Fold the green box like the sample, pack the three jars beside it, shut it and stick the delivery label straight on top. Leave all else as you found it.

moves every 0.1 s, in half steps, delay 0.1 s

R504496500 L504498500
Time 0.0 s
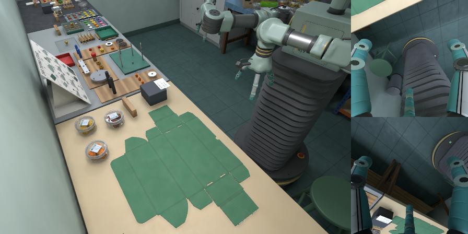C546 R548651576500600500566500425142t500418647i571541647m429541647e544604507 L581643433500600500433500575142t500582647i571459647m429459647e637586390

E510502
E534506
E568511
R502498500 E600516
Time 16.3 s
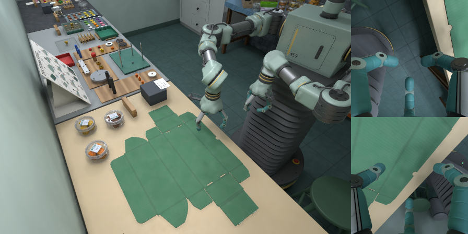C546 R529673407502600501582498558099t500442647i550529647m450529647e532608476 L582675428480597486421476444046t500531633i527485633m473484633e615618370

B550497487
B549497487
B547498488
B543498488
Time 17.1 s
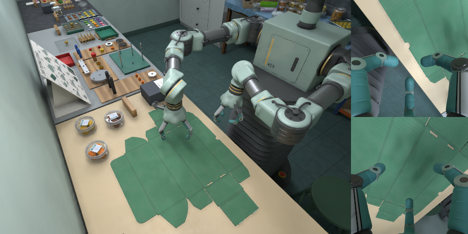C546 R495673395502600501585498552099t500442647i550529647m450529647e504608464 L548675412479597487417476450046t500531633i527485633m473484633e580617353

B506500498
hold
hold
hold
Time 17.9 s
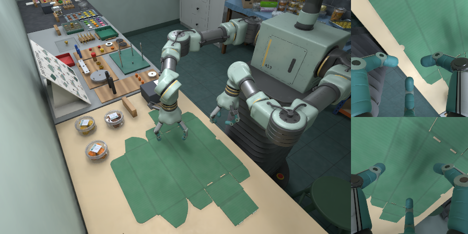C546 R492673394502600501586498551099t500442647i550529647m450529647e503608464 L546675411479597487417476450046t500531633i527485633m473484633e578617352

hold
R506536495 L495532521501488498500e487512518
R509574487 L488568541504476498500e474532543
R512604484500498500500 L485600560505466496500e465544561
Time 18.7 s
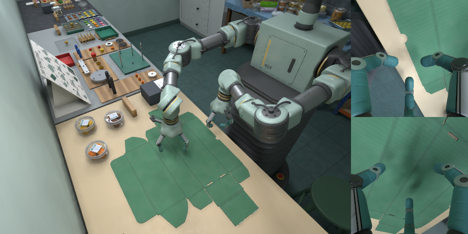C546 R494691391502600501585498552099t500442647i550529647m450529647e505620460 L544692421484598486427479435046t500531633i527485633m473484633e572624363

R507546497
R504542498
R503538500
R502530501
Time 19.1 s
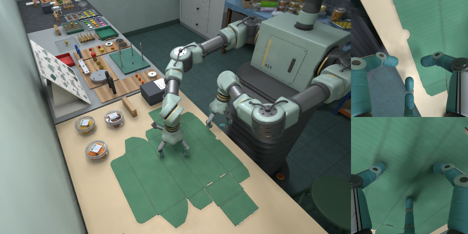C546 R494699391501600501585498552099t500442647i550529647m450529647e506625458 L544694422484598486429479433046t500531633i527485633m473484633e571625364

Rt500499500
hold
hold
hold
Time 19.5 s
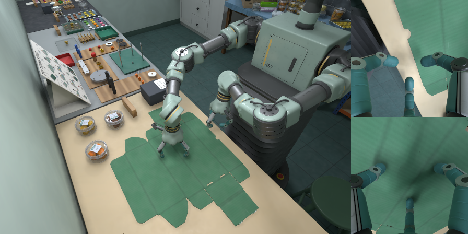C546 R494699391501600500586499552100t500443646i551530646m450530646e507625458 L544693423484598486429478433046t500531633i527485633m473484633e572625364

Rt500498500
hold
Ri499498501m499498501
L497500498
Rt500497501m499497501
hold
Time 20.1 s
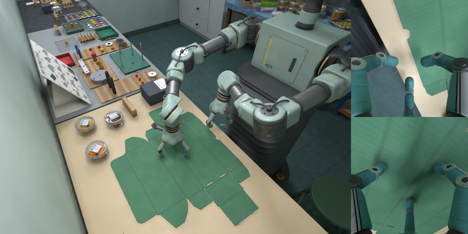C546 R494699391501600500586499552100t500443646i551530646m450530646e507626458 L544693422484598486429479433046t500531633i527485633m473484633e572625364

Ri499497502
hold
Rt500496500m499497501
Rm499497501
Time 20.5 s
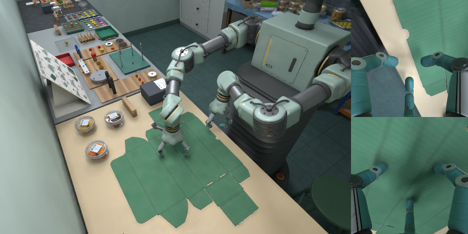C546 R494699391501600500586499552100t500443647i551530646m450530646e507625458 L544694422484598486429479433046t500531633i527485633m473484633e572625364

R507532507 L498508496498500499500
R515538510m499496501 L495526497497500498500
R518540513 L492542494495500497500
L491552496495500497500e495514514
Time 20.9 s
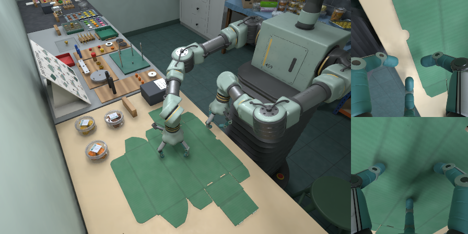C546 R495699391501600501586499552100t500441646i551528646m450528646e506625458 L543695422484598485429478433046t500531633i527485633m473484633e572626364

Ri498500502m498500502 L487544491e495502511
Rt500501501i498502502 L480528486497498498500e495496507
Rt500502501m498503502 L473512483
Rt500503501i498503502 L469504481
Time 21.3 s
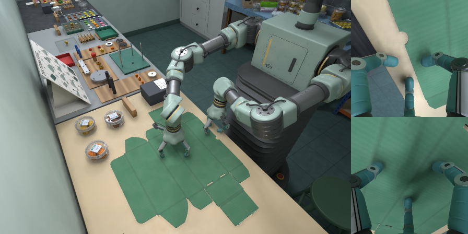C546 R496699391501600501585498552100t500438646i551525646m450525646e506625458 L541702421486598483429478433046t500531633i527485633m473484632e571627367

Rt500504500i498504502m498505501 L474502482500500500500
Rt500505500i498505502
Ri498506502m498506501 L486502488m498503502
Rt500506500i497506502m498507501 Lm496507503
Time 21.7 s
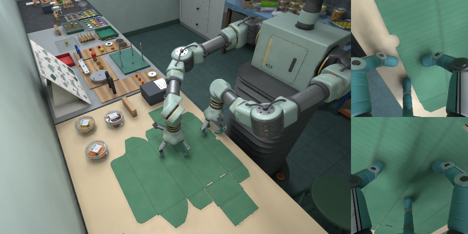C546 R495699391501600501585499552100t500439647i551525646m450525647e506626458 L538702419487598483429479433046t500531633i527485633m476479631e571627366

Ri497507502m497507501
Rt500506501i497507502m497508501 Lm495510503
Ri497508502m497508501 L493502493500498503500m494511503
Rm497509501 L494498491507498507500m494512503
Rt500505500i497508501 L493496490515500513500m493513503
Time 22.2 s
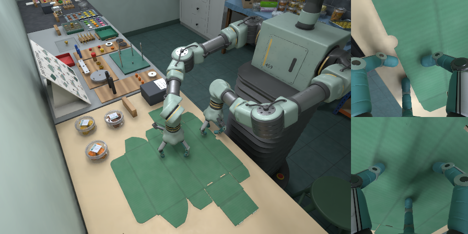C546 R495699391501600501585499552099t500442647i551527647m450526647e506625458 L538702419486598484428479434047t500531633i527485633m476478632e571627365

Ri497509501m497509501 L494494488521500515500m493513502
Rm497510500 L493494490523500516500m493515501
L491492491525500517500m493516500
Rt500503500i497509501m497510500 L489492492522500518500m493517499
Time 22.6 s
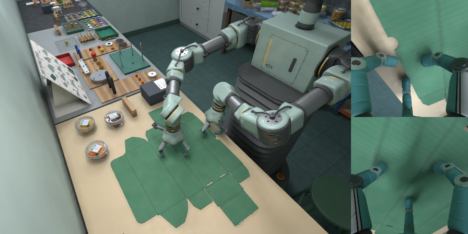C546 R495699391501600500585499552098t500443647i551528647m450527647e506625458 L538702419481598494428482433047t500531633i527485633m475478634e576630359

Rt500502500 L489492492517498514500m494517498
L489494492509498509500m494518497
Ri497509501m497511500 L486496492503506507500m494519497
Rt500501500 L484496491501514506500m494520496
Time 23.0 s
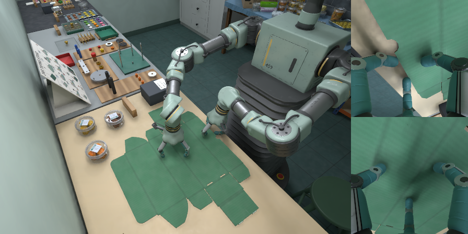C546 R495699391501600501585499552098t500443647i551528647m450528646e506625458 L538701419474597504428484432048t500531633i527485632m474478634e581633353

R510540510i497510501 L483496490498520506500
R507538507m498507501 L481496489498520506500m496519497
R505538506i497511501m499505501 L481496489498514506500m496519497
R504536505m500503501 Lm496520497
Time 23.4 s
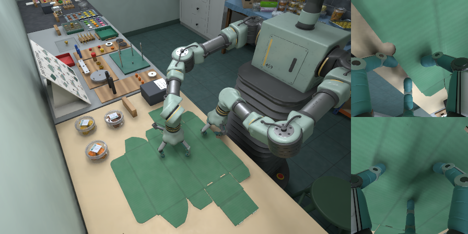C546 R495699391501600501585499553102t500443646i550528646m448534646e506625458 L538701419473596507422482440047t500531633i526484632m472481633e582633352

Rt500500501m500502501 Lm496521496
Ri497505501m499499501 L484498491499500504500m497521496
Rt500504500i493497500m504494501 L483498493499506504500i502502501
Rt500508500i489492500m509490501 L486496495498514506500m499520495
